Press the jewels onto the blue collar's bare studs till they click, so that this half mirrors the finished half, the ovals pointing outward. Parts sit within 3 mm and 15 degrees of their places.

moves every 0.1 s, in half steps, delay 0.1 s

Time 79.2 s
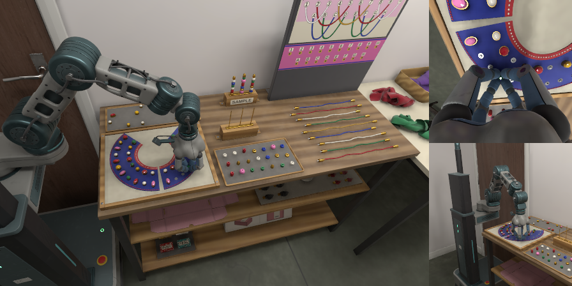C547 R490683393500600500560500580009t500486657i514500657m500514657r487500657e425586390

R482470522t500494500m500506500r493500500
R465486539t500495500
R449494560m500503500r497500500
R437498572m500502501r498500501
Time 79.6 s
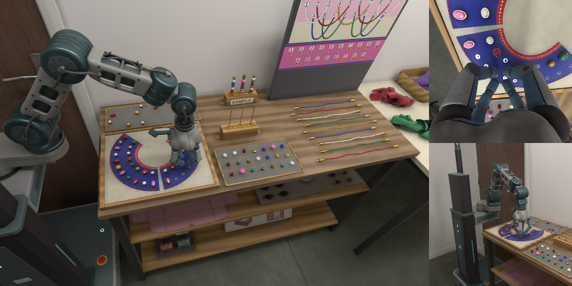C547 R486677397500600500560500580020t500480657i520500657m500519657r481500657e420582393

R432500577e454474533
R432500577e455478530
R432498577i501500500
R431500579
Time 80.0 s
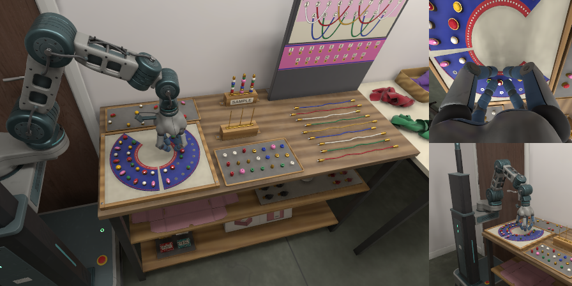C547 R472677413500600500560500580023t500479657i520500657m500521658r479500658e410577400

R431500579
R431500577
R432500577
R432500577
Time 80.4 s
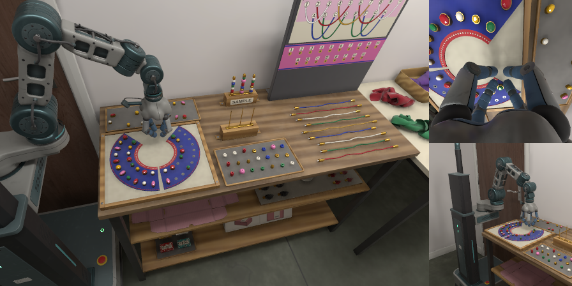C547 R457677430500600500560500580023t500479657i521500657m500521658r479500658e400574408

R432500577
R431500579
R431504579
R434510576
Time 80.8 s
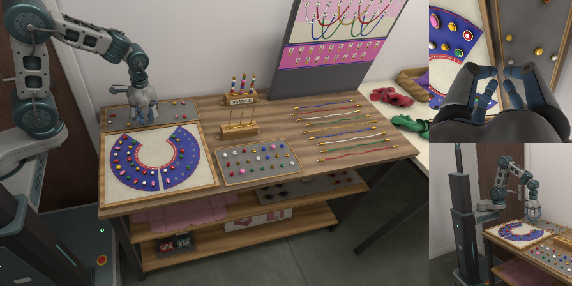C547 R443677446500600500560500580023t500479657i521500657m500521658r479500658e392572415

R441514566
R450518557
R464520541
R475518527
